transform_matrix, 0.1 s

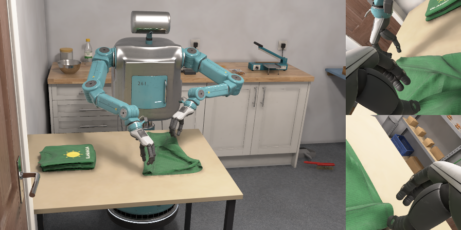R 698 -95 64, 11 5 -99, 90 42 12, 30, tips 15 25 124, 21 69 125, 4 69 126. L 514 72 102, 12 -15 -98, -66 73 -19, 30, tips 15 -25 125, 21 -70 125, 4 -69 126. Base. Camera 2229 -355 856, -91 22 -35, 21 98 5
right matrix: -0.428 0.897 0.109 0.698 0.904 0.425 0.055 -0.095 0.003 0.121 -0.993 0.064; gripper: 0.030; thumb: 0.015 0.025 0.124; index: 0.021 0.069 0.125; middle: 0.004 0.069 0.126
left matrix: -0.740 -0.661 0.124 0.514 -0.672 0.726 -0.147 0.072 0.007 -0.193 -0.981 0.102; gripper: 0.030; thumb: 0.015 -0.025 0.125; index: 0.021 -0.070 0.125; middle: 0.004 -0.069 0.126
base: 0.000 0.000 0.000

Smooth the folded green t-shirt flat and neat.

right matrix: -0.428 0.897 0.108 0.698 0.904 0.425 0.055 -0.095 0.003 0.121 -0.993 0.064; thumb: 0.015 0.024 0.125; middle: 0.004 0.069 0.125
left matrix: -0.699 -0.704 0.125 0.548 -0.715 0.687 -0.129 0.091 0.005 -0.180 -0.984 0.100; thumb: 0.016 -0.024 0.125; middle: 0.004 -0.069 0.125
